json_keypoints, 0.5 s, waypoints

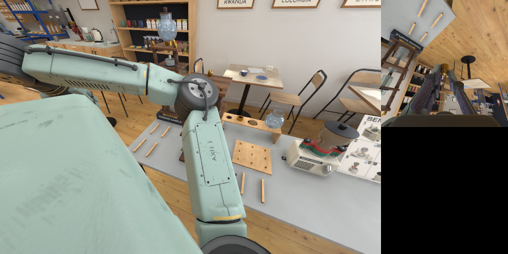R 215 620 366, 32 58 -75, -92 36 -12, 17. Base. Head 48 42. Camera 212 62 616, 50 55 -67, 74 -67 0
{"arm": {"points": [177.0, 550.5, 456.2, 232.3, 613.0, 368.1, 198.4, 626.3, 363.8]}, "base": [0.0, 0.0, 0.000], "head": [0.833, 0.730]}

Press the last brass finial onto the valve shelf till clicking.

{"arm": {"points": [267.6, 411.1, 572.5, 300.7, 485.2, 483.5, 281.5, 490.6, 483.1]}, "base": [0.1, 0.0, 0.000], "head": [0.830, 0.730]}
